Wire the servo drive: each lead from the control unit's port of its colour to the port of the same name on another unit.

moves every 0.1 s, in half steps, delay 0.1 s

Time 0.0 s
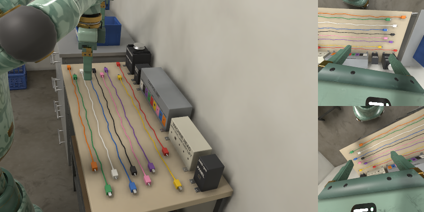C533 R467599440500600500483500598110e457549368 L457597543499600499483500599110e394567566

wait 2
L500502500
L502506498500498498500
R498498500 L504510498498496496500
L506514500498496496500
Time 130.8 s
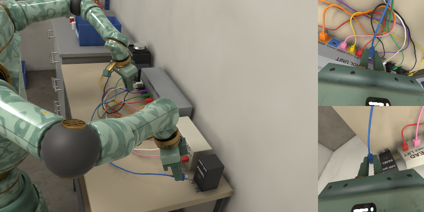C533 R541653396536593502495500600014e482583337 L494653507524595520437500578014e434584548

R534520500502466498500 L559522452500534500500
R530522502500470500500 L553526461500530498500
R524522506500478500500 L542530475500522498500
R518520505500486498500 L531530488500512498500
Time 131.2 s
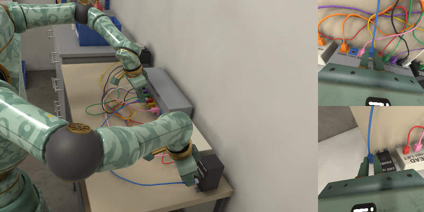C533 R549657396535593511470500595014e483585339 L507658496528595513459499591014e442589538

R508512503500492498500 L516518497
R500504500500498500500
R498498500
L498500502
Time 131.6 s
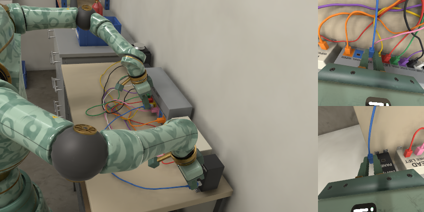C533 R552661397534593514464500593014e484587340 L511662495530595512464500593014e443592535

hold
hold
hold
hold
hold
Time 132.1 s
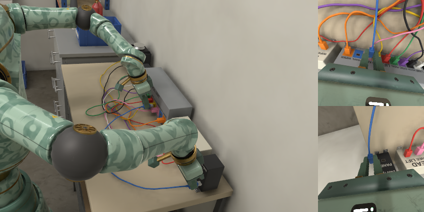C533 R552660397534593513464500593014e484587340 L511662495530595512464500593014e443592535

R486502525 L508502472498500500500
R477508549 L517508449
R487518547 L523520455
R504526534 L526526476500500500500
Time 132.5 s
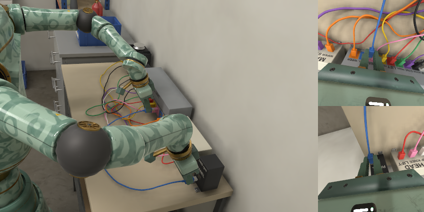C533 R549662403535593513464500593014e485587343 L514663488529595511463500593014e446593531

R515518521 L524518494
R517504513 L522506503
R516498507 L518498505
R514498505 L512498505
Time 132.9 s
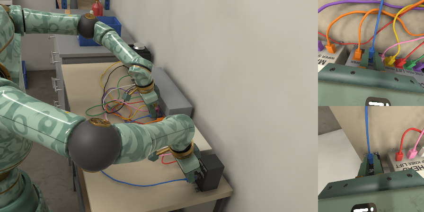C533 R552665408534593513464500593014e489589348 L519667487529595511463500593014e448597524

L506498504
hold
hold
R514498505500498496500 L514498507500500496500
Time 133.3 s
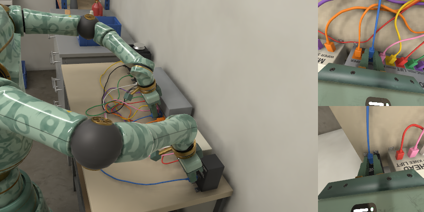C533 R553665408534593513464500593014e489589350 L521667488529595511464500593014e449597523

R527498510502498494500 L527498512502500496500
R533498512 L531496514502500496500
R535498512 L533498514
R531498512503500492500 L533498514503500490500
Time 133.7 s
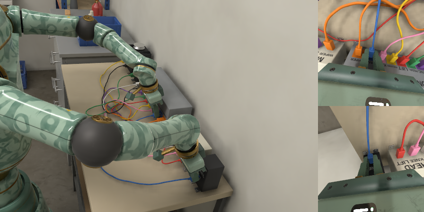C533 R556665409534593514463500593014e490590352 L523667488528595511464500593014e449598521

R525498510503500488500 L523498510505500488500
R516498505503500492500 L514498505503500492500
R506498502500500498500 L506496502500500498500
R506498502 L504496502
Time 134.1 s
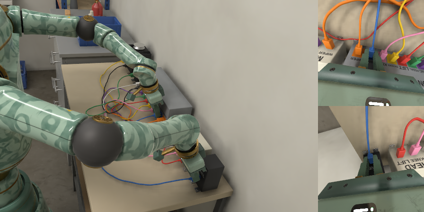C533 R556665409535593514464500593014e490590352 L523667489530595512464500593014e449598521

L504496502500500498500
hold
R508498505
R506498504
R502498502 L500498502
R496500500500500500500 L496498500
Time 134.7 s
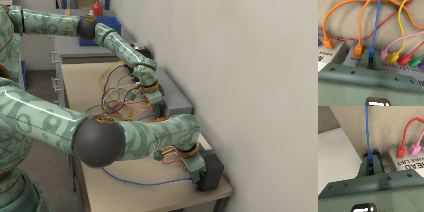C533 R556665409535593513464500593014e490590352 L523667489530595511464500593014e449598522

L496498500500500500500
hold
hold
R496500500500498500511 L496498500500500500511
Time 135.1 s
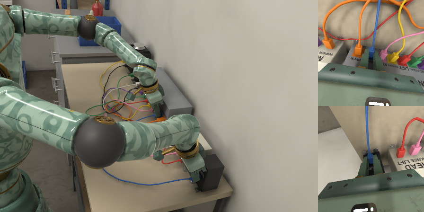C533 R556665409535593513464500593014e490589351 L523667489530595511464501593014e449597522

hold
hold
hold
R498496500 L498498498
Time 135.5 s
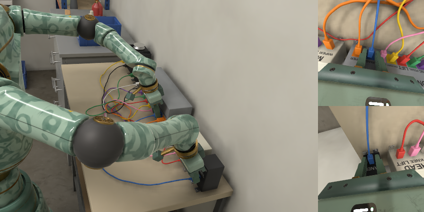C533 R555666409535593514463500593025e490590351 L523667489530595511464501593025e449597522

R494482498 L494484498
R490466495 L488466497
R484458495 L474450500
R478458493 L459442507
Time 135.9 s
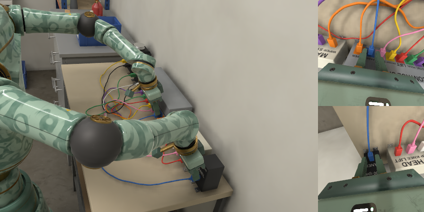C533 R554662408535593514463500593025e489588349 L522663488530595511464501593025e449595524

R471458490 L442444524e472462560
R465458486500500502505 L429452539500500500505
R457460485 L422460551
R453466483500500502514 L420470559500498502509
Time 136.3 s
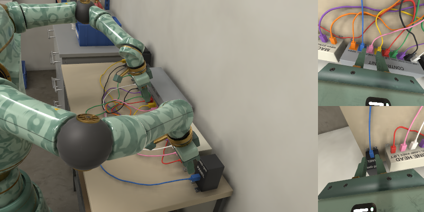C533 R547652406535593514463500593030e486584344 L508651494531594511464501593030e443586536

R449472481 L420478561
R447478480500500502508 L420482563500500502508
R447482480 L419484565
R445484480498500502508 L419488567500500502509
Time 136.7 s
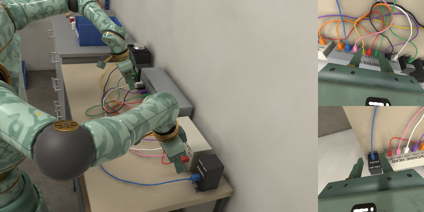C533 R538647402534593514463500593047e480582335 L493647505531595511464501593047e429581552

R443488480 L421492569
R445492480500500502505 L421494569502498502505
R447494480500500502500 L425494565
R451496481 L434498558500500502500
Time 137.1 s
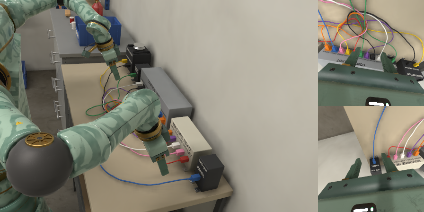C533 R525644397533593513463500593060e473583327 L474644521530595511464501593061e411580565

R461498485 L447498548
R473500490 L460500535
R486500495e492496495 L479500519e476500506
Le492504503
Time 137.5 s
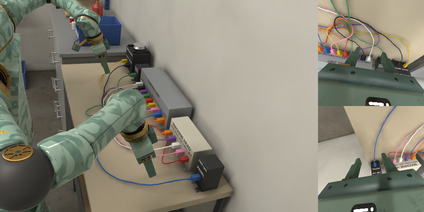C533 R517644394533594513463500593060e467585322 L464644530530595511464501593061e395581571

hold
L500500502
hold
hold
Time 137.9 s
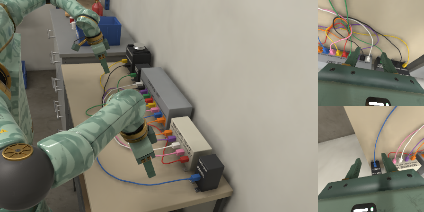C533 R517644394533594513463500593060e467584322 L464644530530595511464501593061e394582572

hold
R500498498
hold
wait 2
B500503500
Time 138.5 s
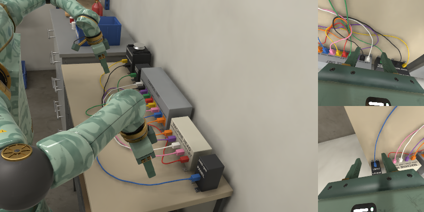C533 R517644394533594513463500593060e467584322 L464644530530595511464501593061e394582572

B500513500
B500526500
B500537500
B500545500
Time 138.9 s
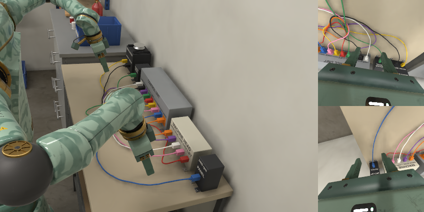C533 R516644398533594513463500593060e465584327 L462644534530595511464500593061e392582577

B500548500
B500547500
B500542500
B500533500
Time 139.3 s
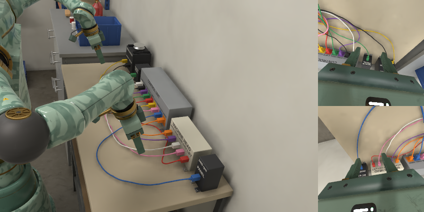C533 R508644418533594513463500593060e458584346 L454644554530595511464501593061e385582595

B499520500
hold
hold
hold
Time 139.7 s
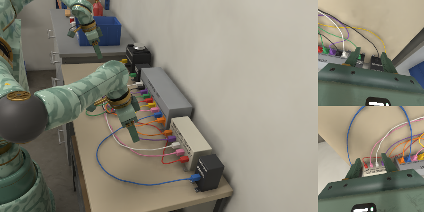C533 R504644427533594512463501593060e454584355 L450644563530595510464501593061e381582604

hold
hold
hold
hold
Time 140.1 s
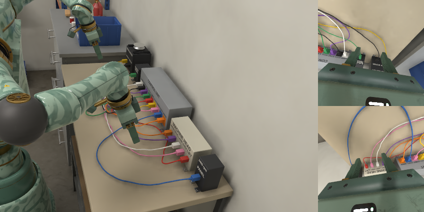C533 R504644426533594513463500593060e454584355 L451644563530595511464501593061e382582604

hold
hold
L509500521500500500492
L521502544500500500479
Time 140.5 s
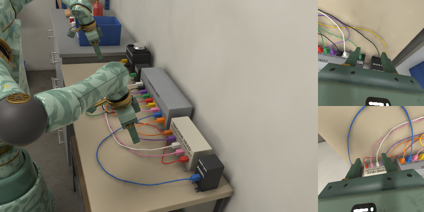C533 R504644426533594513463500593060e454584355 L451644563530595511464501593061e382582604

L534508564
L539512579500500500486
L542514587
L544516587502500500495
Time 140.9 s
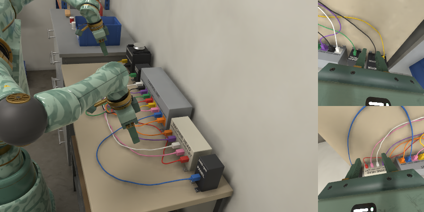C533 R504644426533594513463500593060e454584355 L457646575530595510464501593026e380583605

L546520585
L544526583
L541534577
L536540565
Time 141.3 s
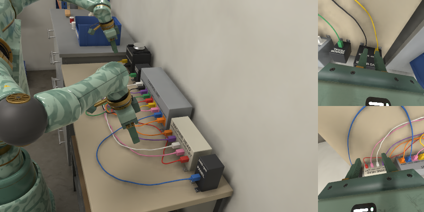C533 R504644426533594513463500593060e454584355 L467651594529595511464501593021e382586604

L525540544
L514536523
L505522508
hold
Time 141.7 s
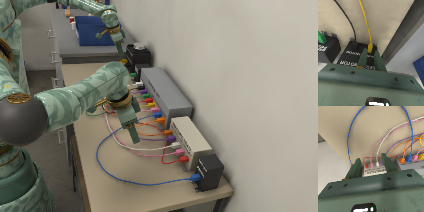C533 R504644426533594513463500593060e454584355 L473659604529595511464501593021e387590603

hold
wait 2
L500500500
L498502498
L491516491
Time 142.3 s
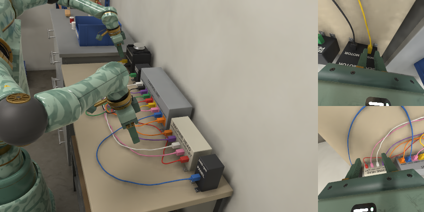C533 R504644426533594513463500593060e454584355 L473660605530595511464500593021e387591603

L481530487
L485534489
L494532496
L498518500
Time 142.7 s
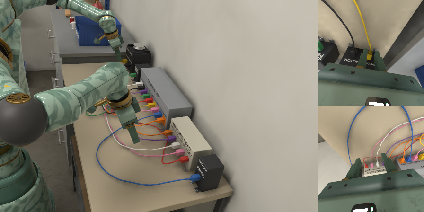C533 R504644426533594513463500593060e454584355 L471665602530595511464500593021e386593604

L500506500
hold
L498498498500500500489
hold
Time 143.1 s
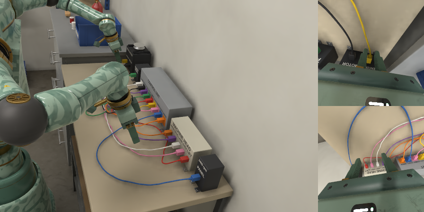C533 R504644426533594513463500593060e454584355 L471668602530595511464500593021e386594603

hold
hold
L502500502
L510500505
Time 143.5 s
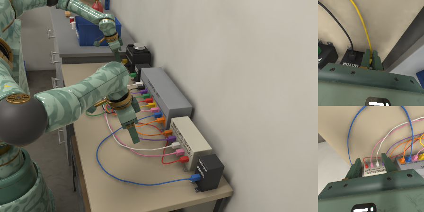C533 R504644426533594513463500593060e454584355 L471668602530595511464500593009e386594603

L520498507
L526498508
L529496510
L531496512
